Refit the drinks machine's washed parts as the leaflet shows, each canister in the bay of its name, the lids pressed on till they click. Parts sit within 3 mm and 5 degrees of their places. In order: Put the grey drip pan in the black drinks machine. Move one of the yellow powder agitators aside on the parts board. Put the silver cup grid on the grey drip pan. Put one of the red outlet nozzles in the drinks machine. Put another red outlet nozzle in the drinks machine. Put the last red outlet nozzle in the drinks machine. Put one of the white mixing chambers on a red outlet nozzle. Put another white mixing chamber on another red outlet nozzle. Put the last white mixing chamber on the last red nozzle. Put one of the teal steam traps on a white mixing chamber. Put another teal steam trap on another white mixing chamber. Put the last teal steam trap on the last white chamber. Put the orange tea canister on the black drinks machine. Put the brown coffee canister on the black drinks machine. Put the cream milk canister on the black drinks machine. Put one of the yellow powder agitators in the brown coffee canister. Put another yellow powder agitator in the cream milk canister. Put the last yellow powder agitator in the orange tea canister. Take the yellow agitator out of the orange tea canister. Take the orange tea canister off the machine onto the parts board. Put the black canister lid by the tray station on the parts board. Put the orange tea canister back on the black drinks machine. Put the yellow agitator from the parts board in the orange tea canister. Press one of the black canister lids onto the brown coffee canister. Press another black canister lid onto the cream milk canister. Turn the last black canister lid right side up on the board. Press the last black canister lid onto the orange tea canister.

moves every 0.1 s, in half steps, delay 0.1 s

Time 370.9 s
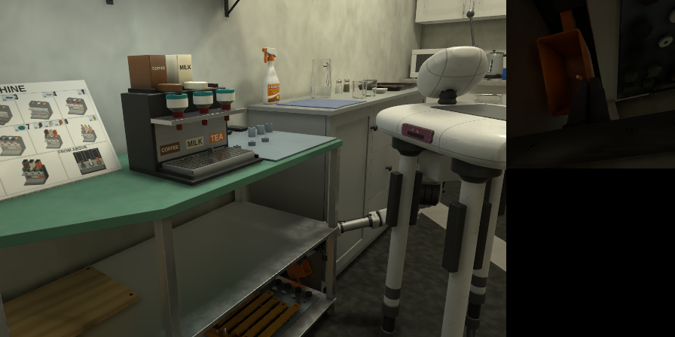C516 R548733653457585530439498421002e661661632

R511500491495500496500
R506500494496500497500
hold
hold
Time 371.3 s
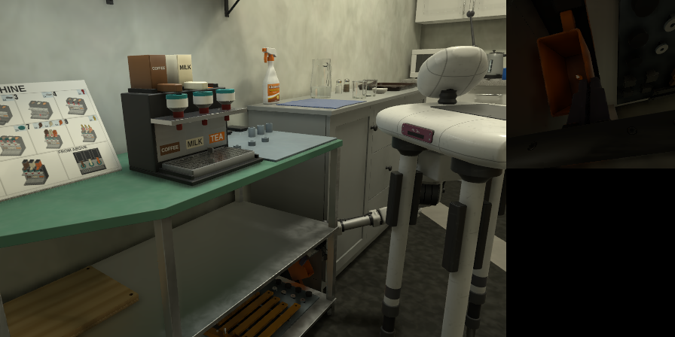C516 R550733651459587527440496420002e662659633

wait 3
R502500499
hold
R500502500
hold
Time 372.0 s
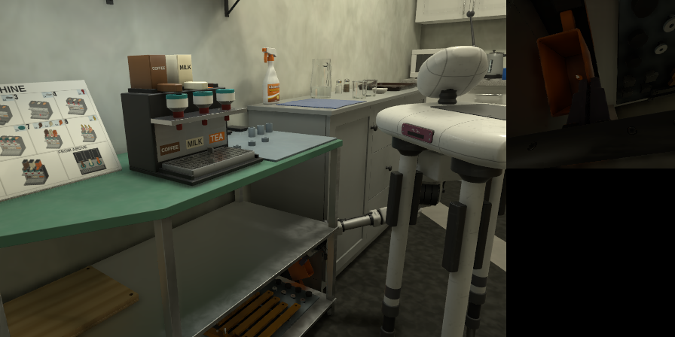C516 R550733651459587527440496420002e662660633

hold
R496500505503500501500
R490498510506498503500
R485496513509498504500
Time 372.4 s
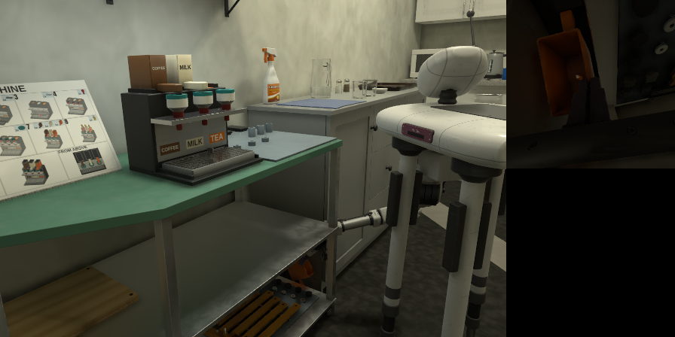C516 R549733651459587528440497420002e661660633

R486496512509498504500
R486498512509498504500
R485496511509496504500
R484494509509496504500
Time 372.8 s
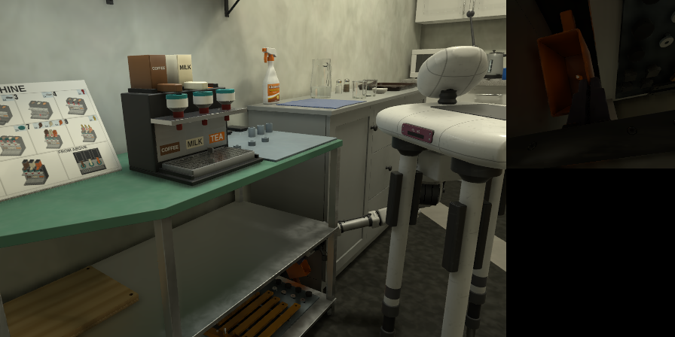C516 R546733654456584532441500419002e660661632

R484494509509496504500
R486496508509494504500
R486496508509494504500
R488494507506494503500
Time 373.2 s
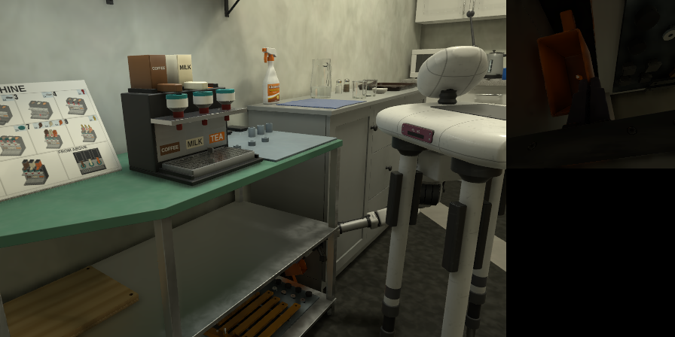C516 R543732656452580536445504417002e659662632

R487494505506494503500
R487494505506492503500
R488496502506492503500
R489494504507492501500
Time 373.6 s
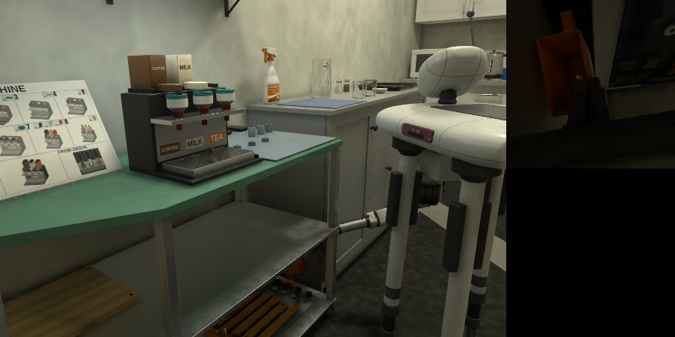C516 R540731657449578537449506414002e658661633

R489496501507492501500e493490508
R489496501505492502500
R494498501505492502500
R494496501507492501500
